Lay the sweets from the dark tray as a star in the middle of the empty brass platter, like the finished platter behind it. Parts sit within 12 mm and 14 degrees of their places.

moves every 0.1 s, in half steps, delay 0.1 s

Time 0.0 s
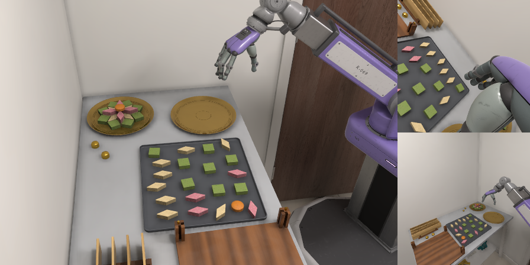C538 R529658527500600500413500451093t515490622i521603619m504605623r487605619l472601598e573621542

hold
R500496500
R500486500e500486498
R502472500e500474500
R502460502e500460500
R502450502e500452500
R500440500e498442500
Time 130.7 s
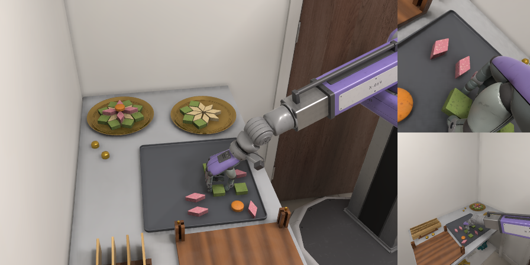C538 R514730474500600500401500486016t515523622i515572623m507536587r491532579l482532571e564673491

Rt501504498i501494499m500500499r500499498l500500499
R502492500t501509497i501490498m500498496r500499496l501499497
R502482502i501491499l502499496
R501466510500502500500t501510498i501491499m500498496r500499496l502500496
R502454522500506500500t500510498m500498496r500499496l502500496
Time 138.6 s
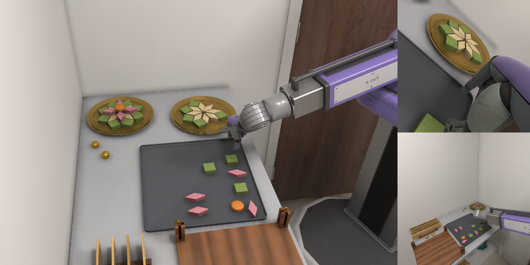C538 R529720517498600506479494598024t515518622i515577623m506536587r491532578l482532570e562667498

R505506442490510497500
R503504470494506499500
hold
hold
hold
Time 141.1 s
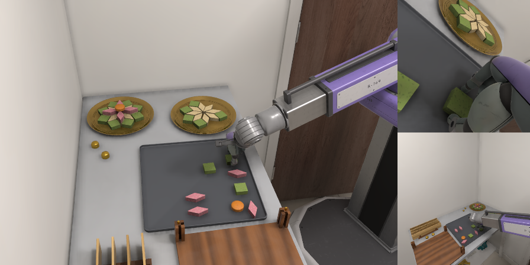C538 R527730510500600500486500599015t516526622i515576623m506536587r491532578l482532570e558674492

Rt500498500i500493500
R500492500t500504499i500490499m500500499r500499499
R500482502t501510497i501486498m500498496r500499496l501500497
R499466508t501512497i501489499l502499496
R500456520500502500500m500498496r500499496
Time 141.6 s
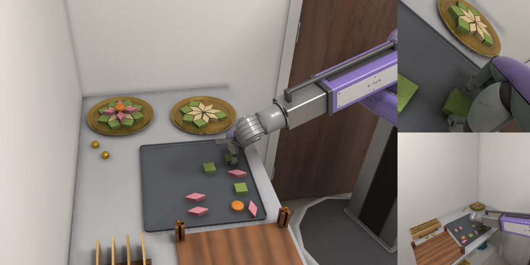C538 R527727510500600500486500599013t515524622i515571623m506535584r492531576l483532567e558671492

R498456548500506500500t500509498m500498496r500499496l501499496
R495466576500510500500m500498496r500499496l501499496
R493480602500514500500m500499496r500499496l501499496
R492488612500516500500m500499496r500499496l501500496
R491494616500516500500m500499496r500499496
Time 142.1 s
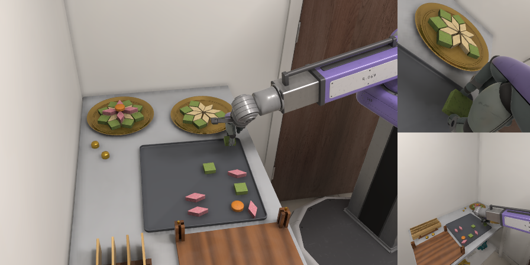C538 R526720529500600500495500600012t515524622i515569623m507533578r492529571l484530561e555665508

R491498616500514500500m500499496r500499496l500500498
R491500614502514500500m500499496r500499496l500500498
R491500614502516500500
R491500616502516500500m500500497r500500496l500501499
R491500616502516500500
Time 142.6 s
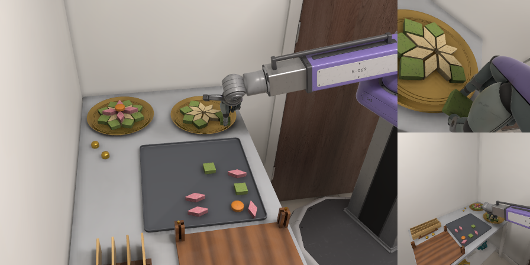C538 R523720557500600499508501600011t515524622i515569623m507531573r492528566l483530557e549665531

R491502616502514500500
R489504614502514500500t501510498m500501498r500501497l501500500
R490510606502514500500
R494514590502512500500
R496514568502510500500
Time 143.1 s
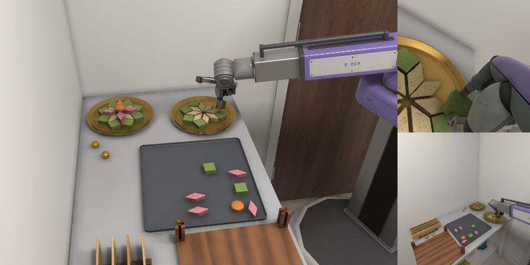C538 R521722584501600500520500598012t515524622i515569623m507533570r492529564l483531556e543667553

R497512550
R498506526
R499500510500502502500
R500498500
R502498498500500500500
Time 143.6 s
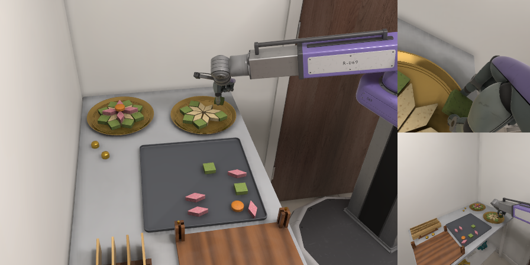C538 R520723590500600500523500597012t515524622i515569623m507533570r492529564l483531556e542668559

hold
hold
R500504500
R500512500500498500500
R500520500
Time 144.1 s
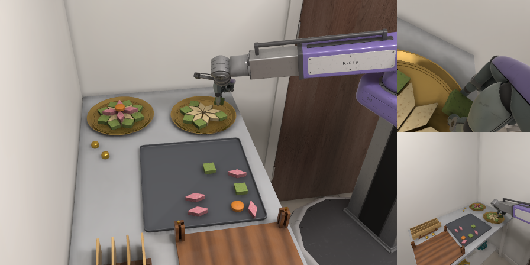C538 R520724590500600500522500598012t515524622i515569623m507533570r492529564l483531556e542669558

R500526500
R500524500
R502518500
R502510500
hold
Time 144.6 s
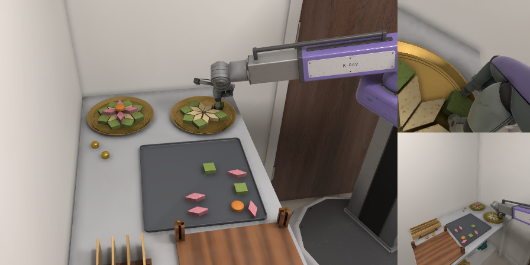C538 R520730590500600500521500598012t515524622i515569623m507533570r492529564l483531556e542674558

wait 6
Rt501505499i500496500r500500499
Rt500499500i500499500r499500500l499500500
Ri500501500r499500500l499500500
Rr500500499l501500500
Rt500499500i500501500r501500500l501500500
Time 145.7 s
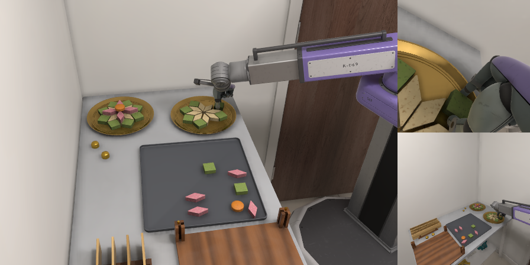C538 R520730590500600500521500598015t515522622i515571623m507533570r492529564l482531556e542674558

R502498498498500502500i500501500
R502496502486500505500t500495500i500505500m500500501r500500501l500500501
R501492506471500507500i500507500m500502505r499501507l500500506
R503490510461500508500t500497500i500504500m500501510r499501506l500499507
R503488508461500508500t500501500m500500509l500501507
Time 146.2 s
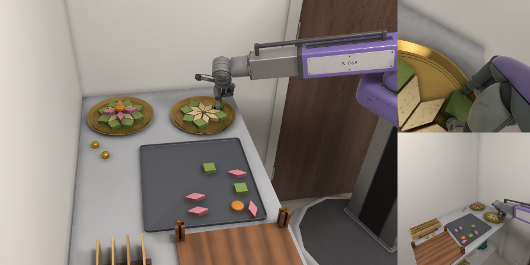C538 R520729591496599484521517596023t515518622i515577623m507534575r492530569l483530561e544670566

R500492498467500507500i500499500m500502509r500500505
R497492488475500506500r500500505l500501503
R496496482m499503505r499500505l500500502
R496498480r499502504l500501506
R498500482
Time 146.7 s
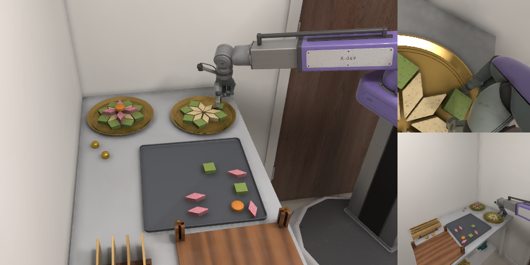C538 R520728587493594467520534592022t515519622i515576623m506536585r491530576l483531566e545666571

R499498486m500500502
hold
hold
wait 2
R502488504t500501500i500499500
R502474502t500498500i500501500
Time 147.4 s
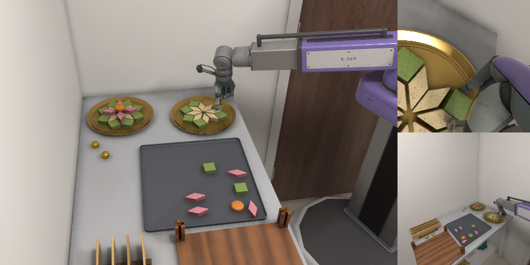C538 R519727586493594467520534592022t515519622i515576623m506536587r491532578l482532569e545666570

R505466484500498500500
R506466458502496500500
R511472427506494499500
R513482403508492497500
R515492385510490497500
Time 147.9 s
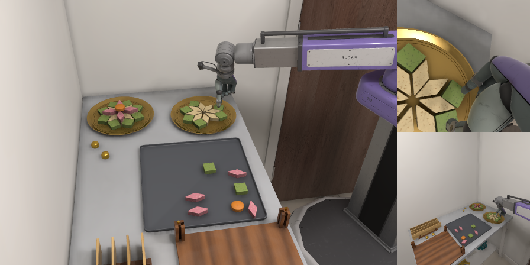C538 R521720576494595469518531593024t515517622i515577623m506536587r491532578l482532569e547660558

R515496379510488499500
R515498379510488499500
R515498379508488499500
R515500381508490499500
R517500379508490499500
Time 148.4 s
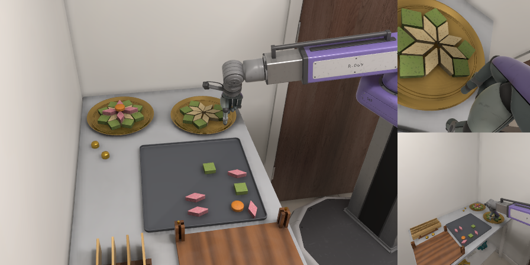C538 R524720550498597477510523597024t515517622i515577623m506536587r491532578l482532569e551661534

R515498379510488499500
R515498377510488499500
R515498377510488501500
R517498377508490501500
R515498379508490499500
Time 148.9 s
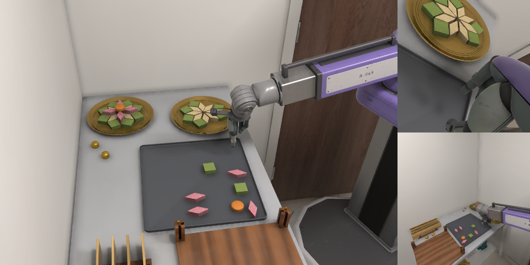C538 R529720517500599488499512599024t515517622i515577623m506536587r491532578l482532569e557662500

R515500381508490499500
R515500379508488499500
R515500381508488501500
R514504393508490501500
R513506405508492501500
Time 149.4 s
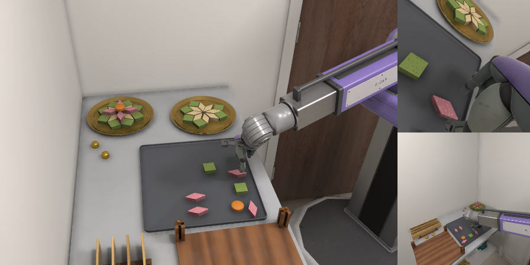C538 R532720490500600495491505600024t515517622i515577623m506536587r491532578l482532569e560664477

R511506427506494501500
R507504448502494500500
R504502474
hold
hold
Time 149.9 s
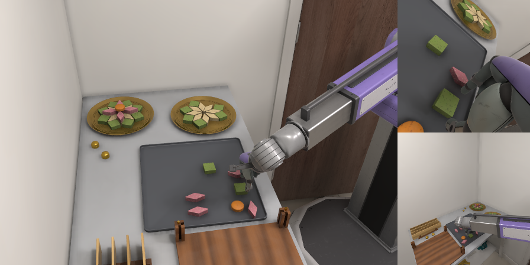C538 R535721473500600500486500599024t515517622i515577623m506536587r491532578l482532569e562666461

hold
hold
hold
R500498504
hold
hold
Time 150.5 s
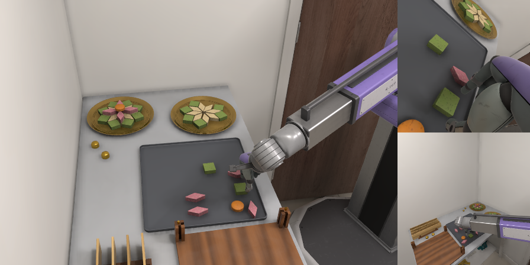C538 R535721473500600500486500599024t515517622i515577623m506536587r491532578l482532569e562666461

hold
R500502504
R491514513
R484526521
R486532517
R495532508
R500526502
